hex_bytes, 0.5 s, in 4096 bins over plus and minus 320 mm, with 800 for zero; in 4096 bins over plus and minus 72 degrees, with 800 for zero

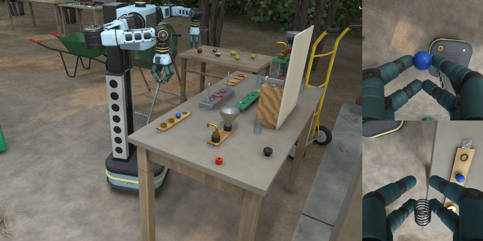R -79 470 1356, 0 100 0, 89 -1 -46, 15, tips 18 -16 131, 19 16 131, -19 15 131, -19 -15 131. L 105 460 2068, 0 100 0, -14 0 -99, 20, tips 19 17 131, 19 -18 131, -19 -7 127, -19 7 127. Base. Camera 1481, 1 46 89, 100 -3 0

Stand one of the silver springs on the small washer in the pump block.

800802801800800800DEB8008008008008008008008008008007F9800802801800800800800F4980080080080080080080080080080080080087C7F87FA
